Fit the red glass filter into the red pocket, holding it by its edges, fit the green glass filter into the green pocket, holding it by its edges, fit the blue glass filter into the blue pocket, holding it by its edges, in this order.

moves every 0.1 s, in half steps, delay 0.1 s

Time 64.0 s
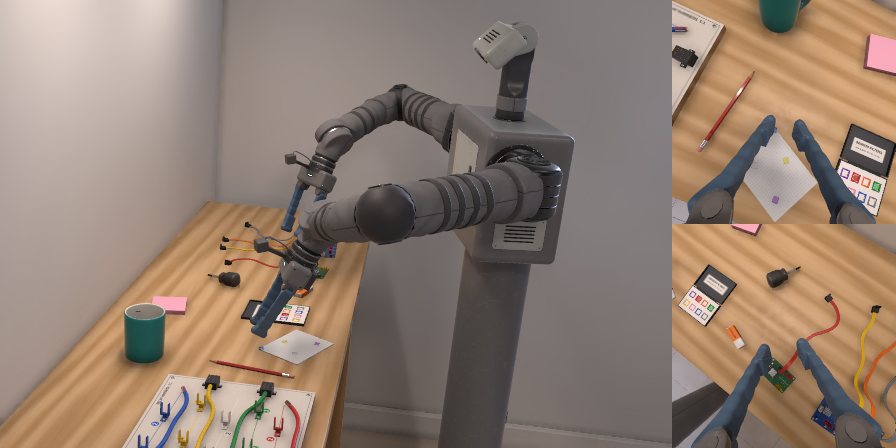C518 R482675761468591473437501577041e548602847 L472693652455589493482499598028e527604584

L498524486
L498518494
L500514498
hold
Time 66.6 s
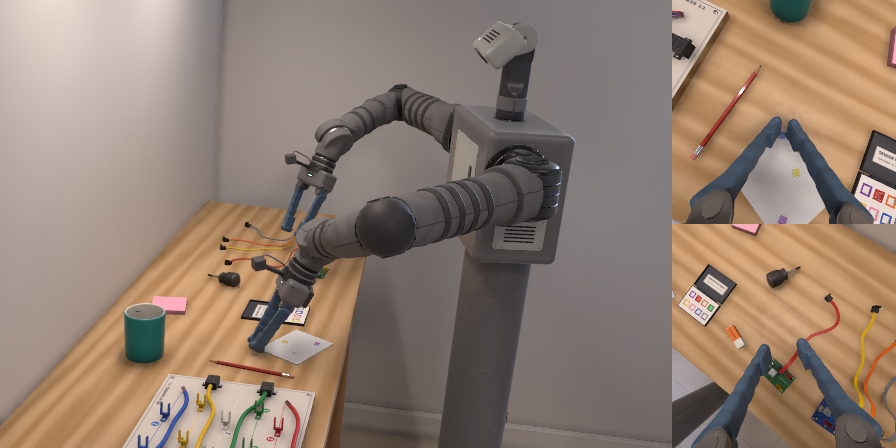C518 R482675761468591473437500577041e548602847 L472701649455589491481500598009e528609583

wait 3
L500498500
L500494500
L502490500
L502484500
L506484502
L508486504
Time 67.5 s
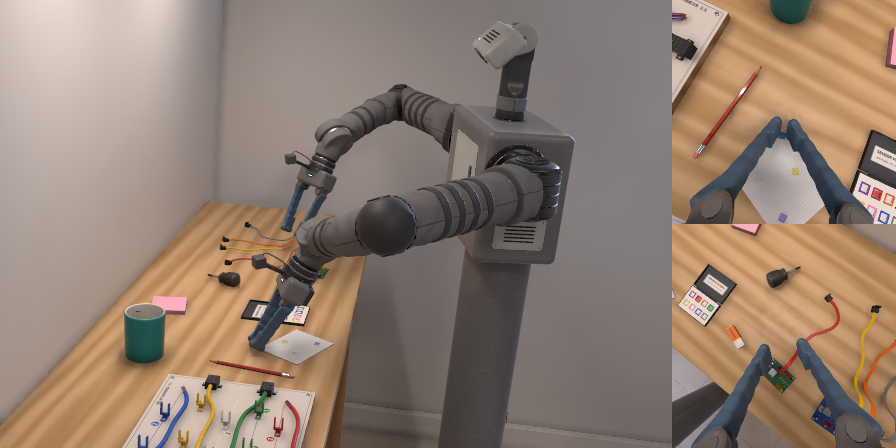C518 R482675761468591473437500577041e548602847 L472700649455589491480500598009e528609583

L508490504
hold
hold
hold
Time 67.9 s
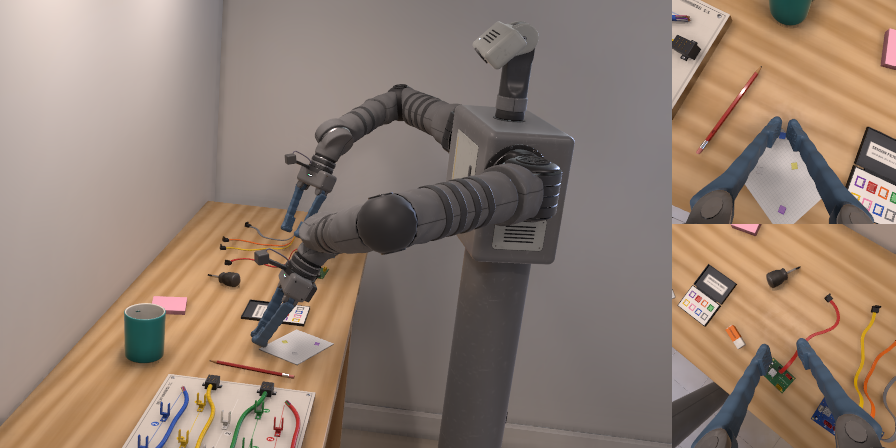C518 R482675761468591473437500577041e548602847 L473698650455589491481500598009e528608583

hold
L504494516500504500500
L511488534500506500500e484488516
L520484559500510500500e473486533
L526484581500514500500e463488549
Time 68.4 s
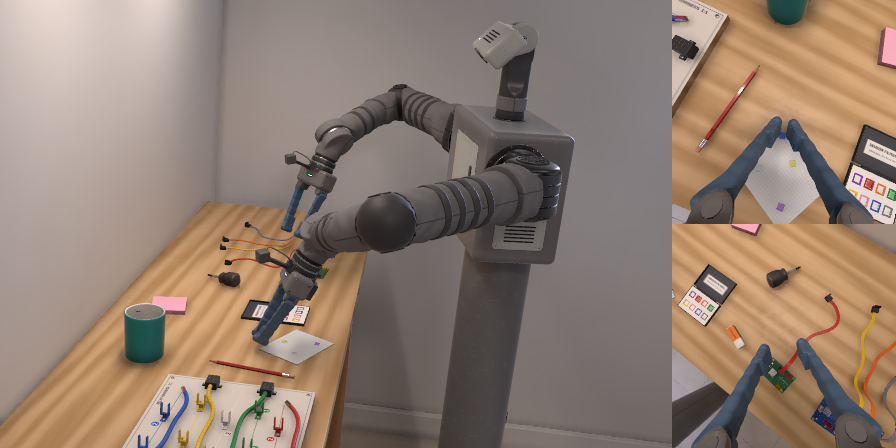C518 R482675761468591473437500577041e548602847 L473697651455589492482500598009e527607584

L533488599500516500500e456494561
L535490609500518498500
L537492613500518498500
L537496613500518498500
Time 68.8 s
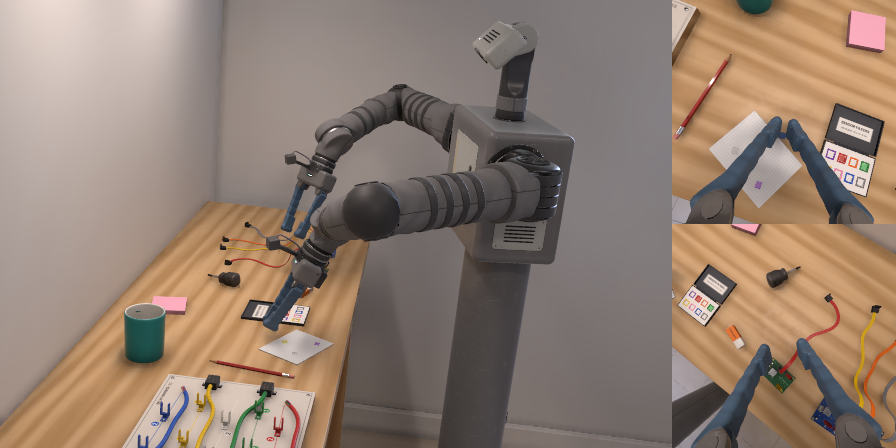C518 R482675761468591473437500577041e548602847 L478695666455589495490500599009e520606593

L537498613502518500500
L537502611502518500500
L533504599502518500500
L528508585500514500500
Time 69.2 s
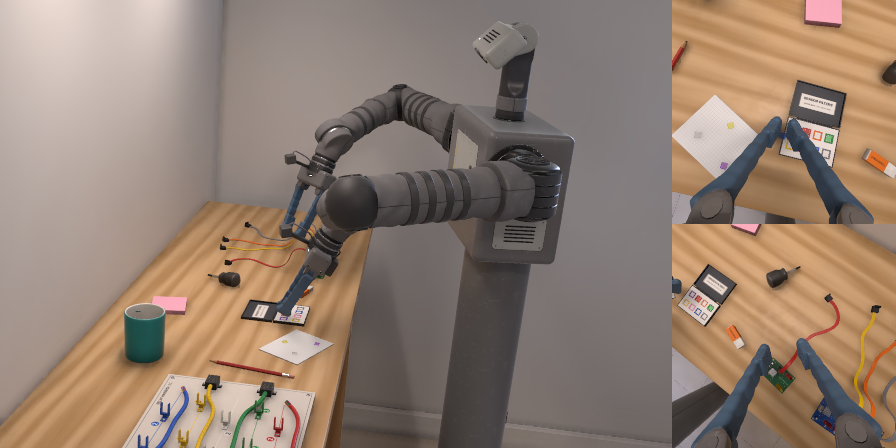C518 R482675761468591473437500577041e548602847 L484694684455589500500500600008e513607606

L522510565500512500500e482506559
L515514548
L509516526502506500500
L504518512
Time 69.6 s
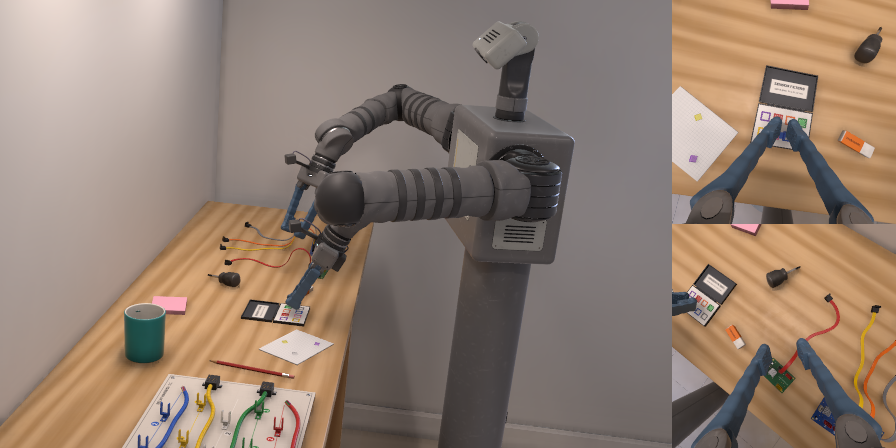C518 R482675761468591473437500577041e548602847 L488696696455589503507500600008e509608616

L502518504
L500514500
L500510500
hold
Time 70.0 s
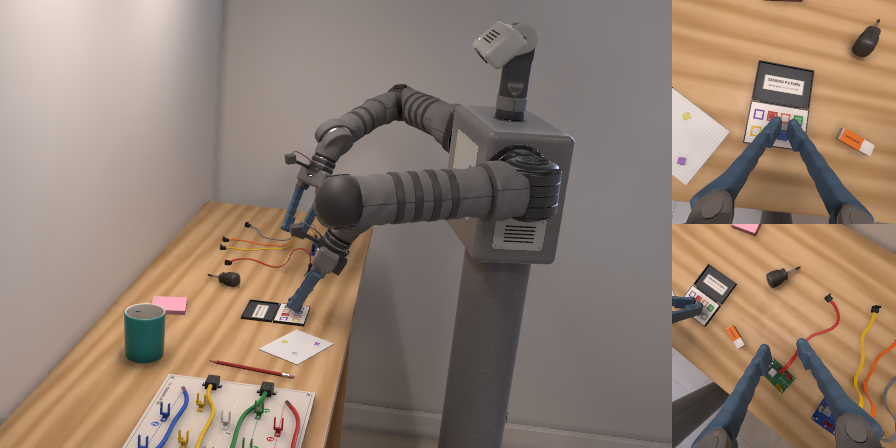C518 R482675761468591473437500577041e548602847 L488698698455589504509499600008e509611617

hold
hold
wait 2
L500500500498500500500
hold
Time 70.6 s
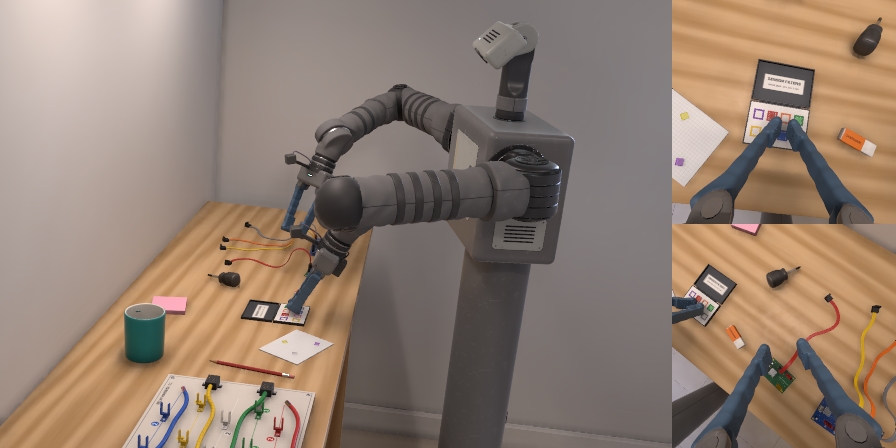C518 R482675761468591473437500577041e548602847 L488699698455589504509499600008e509611617

hold
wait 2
L500500500500500498500
hold
hold
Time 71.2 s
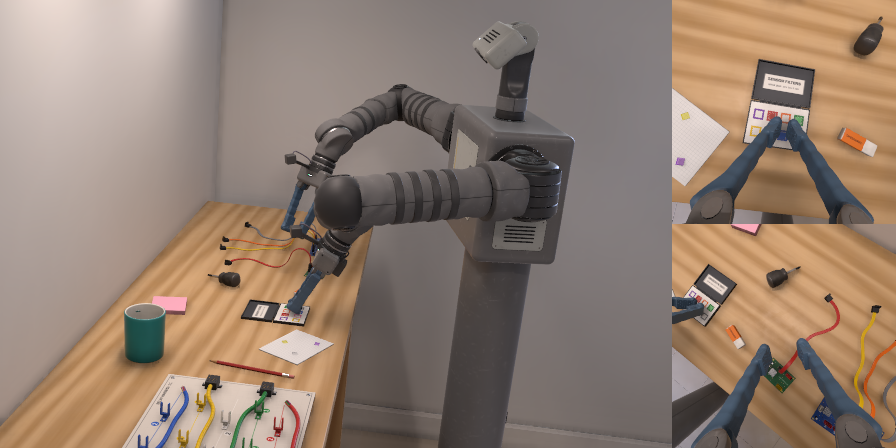C518 R482675761468591473437500577041e548602847 L488699698455589504509500600008e509611618

hold
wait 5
L500498500500500502500
hold
hold
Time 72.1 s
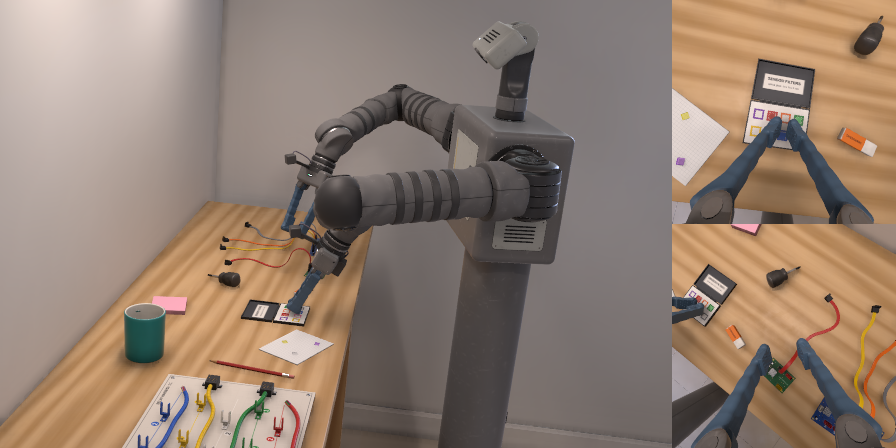C518 R482675761468591473437500577041e548602847 L488699698456590504509500600008e509611618

hold
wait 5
L500502502500500498500
hold
hold
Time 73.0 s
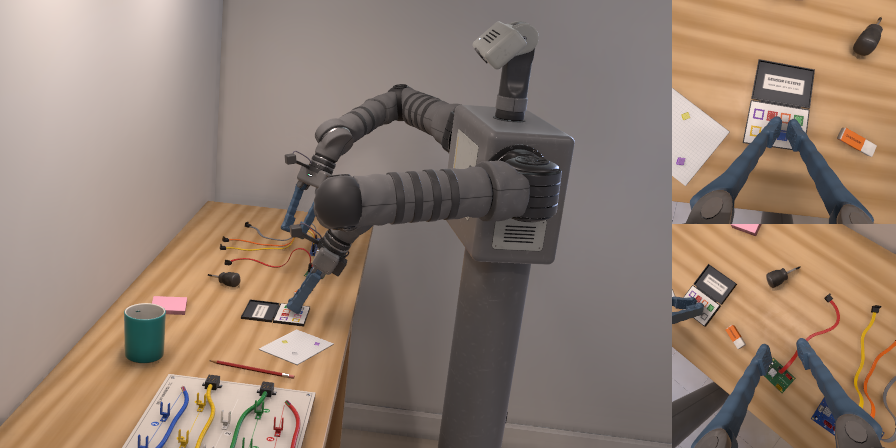C518 R482675761468591473437500577041e548602847 L488699698455589504509500600008e509611618

L500500500
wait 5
L500500500500500502500
hold
hold
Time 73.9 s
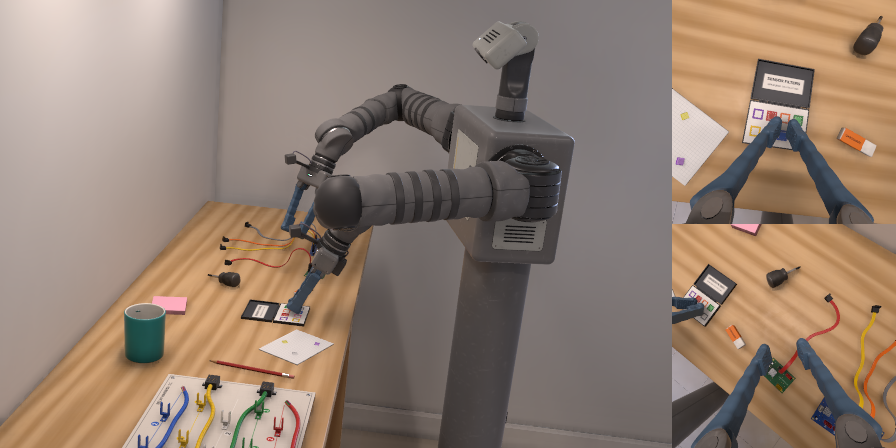C518 R482675761468591473437500577041e548602847 L488699698456590504509500600008e509611618

hold
hold
hold
hold
hold
L500500500500500500504
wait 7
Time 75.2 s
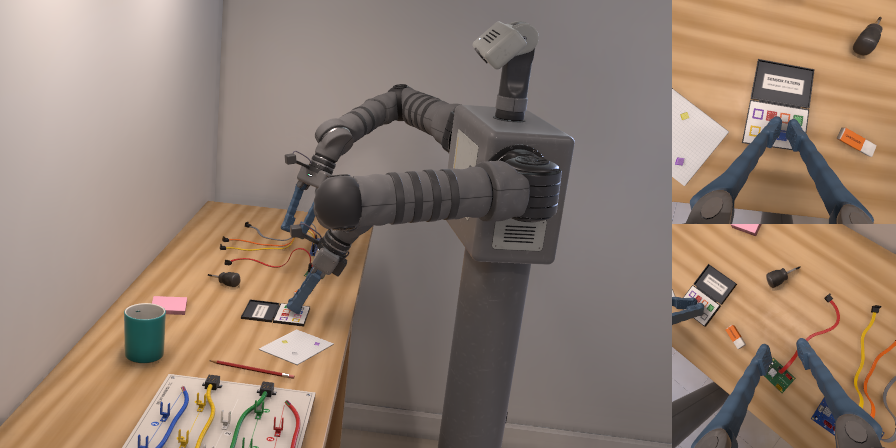C518 R482675761468591473437500577041e548602847 L488699698455589504509500600008e509611618

hold
hold
L500498500
L500492500
L500488500500500500511
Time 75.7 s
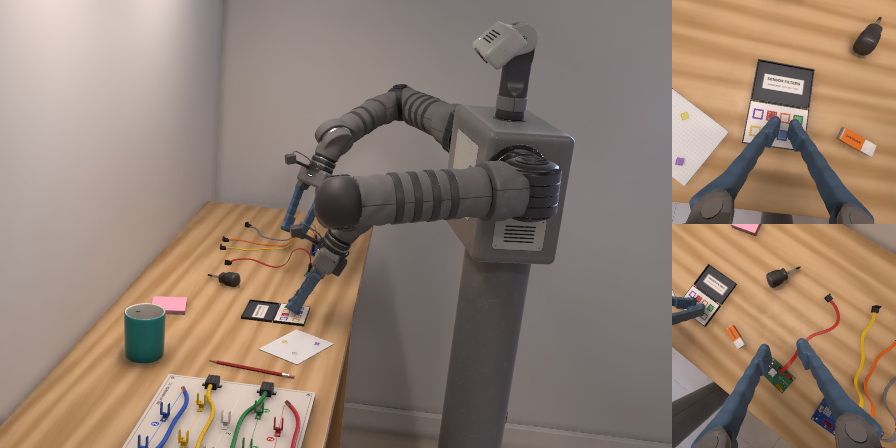C518 R482675761468591473437500577041e548602847 L488699698455589504509500600013e509611618

L500486500
L500488500
hold
L500496500
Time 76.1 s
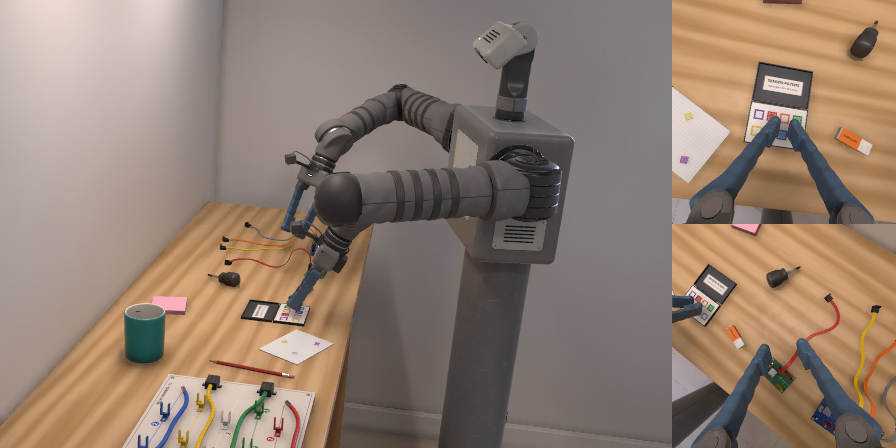C518 R482675761468591473437500577041e548602847 L488697698455589504509500600013e509610618

hold
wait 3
L500482496500502500516
L502462492500506500500
L503436474500510500500
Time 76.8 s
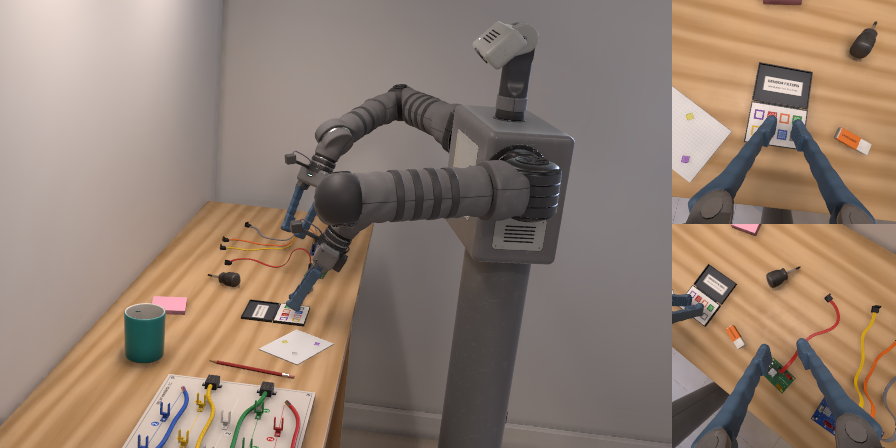C518 R482675761468591473437500577041e548602847 L488696698455589504509500600024e509609618

L505420456500514498500
L506416434500516498500
L508420418500518498500
L509430408500518498500e563444384
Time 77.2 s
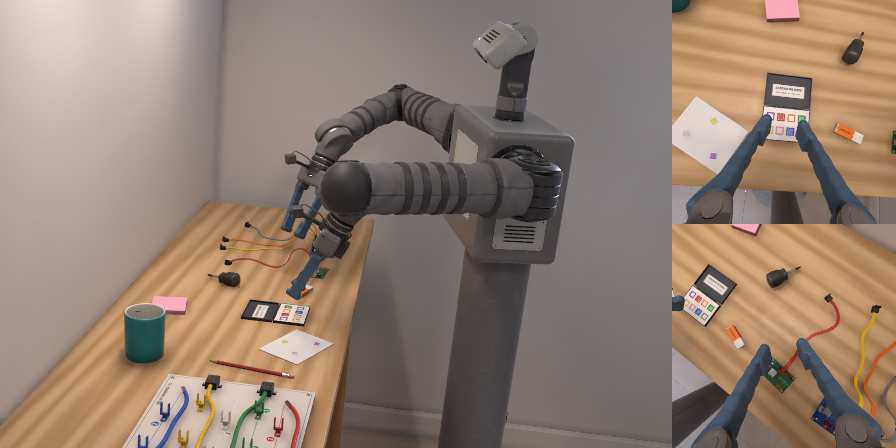C518 R482675761468591473437501577041e548602847 L489685692456589507516500599040e512601608

L511438402500518498500
L511446406500518498500
L510456414500516498500
L508468430500512498500
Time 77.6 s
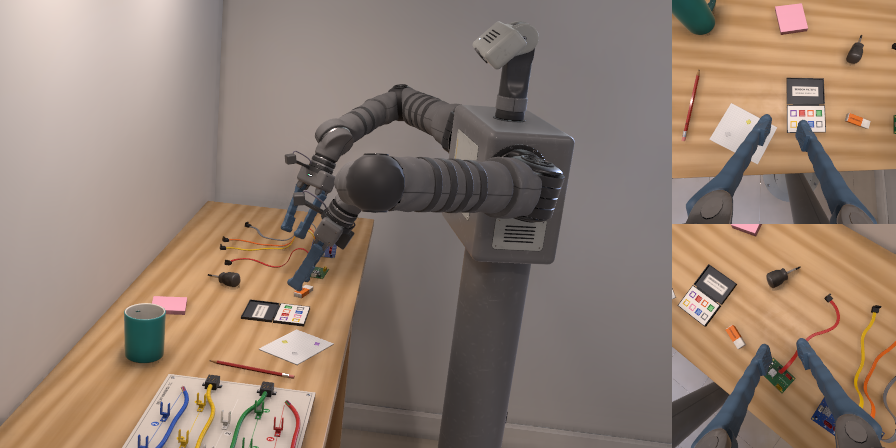C518 R482675761468591473437501577041e548602847 L491674677457590512526500597040e524593589

L505476448498508500500
L503486468
L502494484
hold
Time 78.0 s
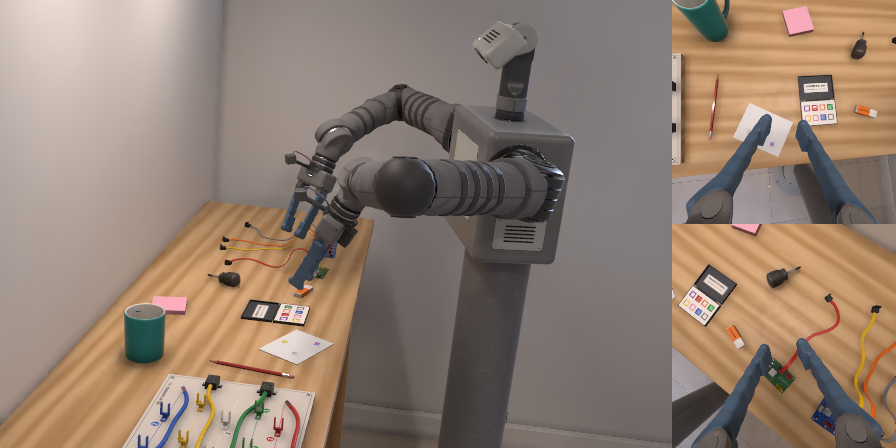C518 R482675761468591473437501577041e548602847 L492669667458590514531500595040e533590578

L500500498
hold
hold
hold
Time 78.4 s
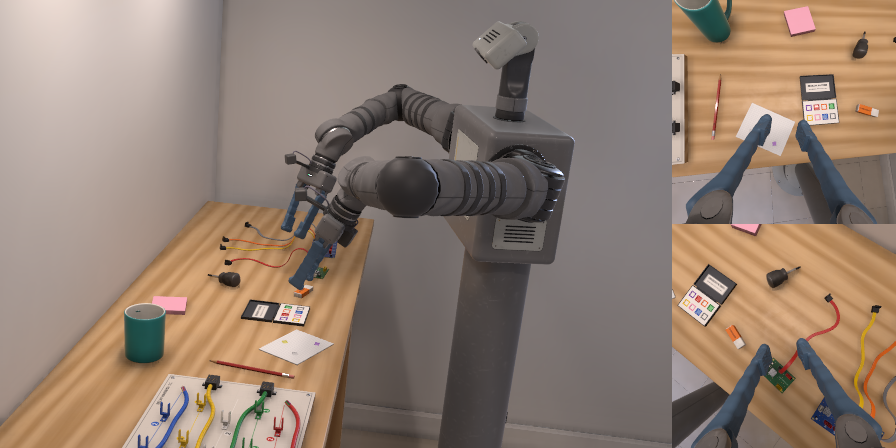C518 R482675761468591473437500577041e548602847 L492669666458590513532500595040e534590578

hold
hold
hold
hold
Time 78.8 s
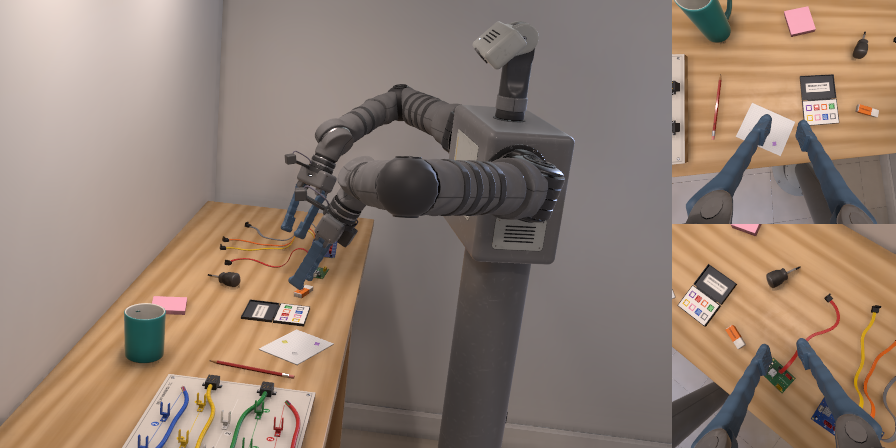C518 R482675761468591473437500577041e548602847 L492669666458590513531500595040e534590578

hold
hold
hold
hold
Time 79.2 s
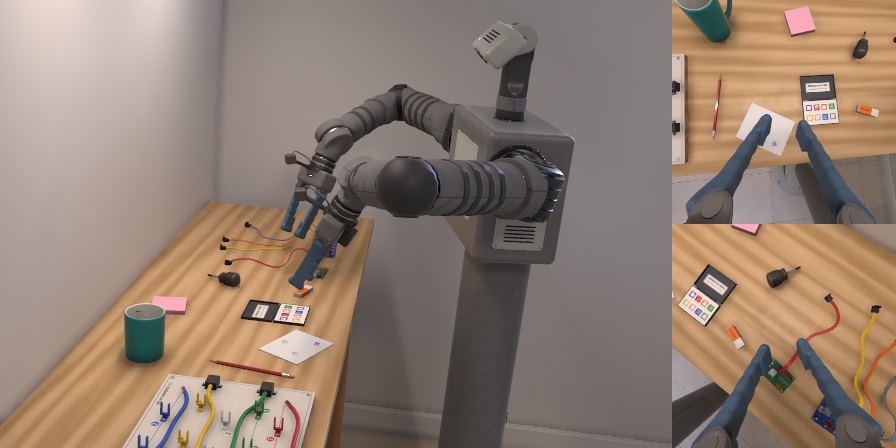C518 R482675761468591473437500577041e548602847 L492669666458590513531500595040e534590578

done
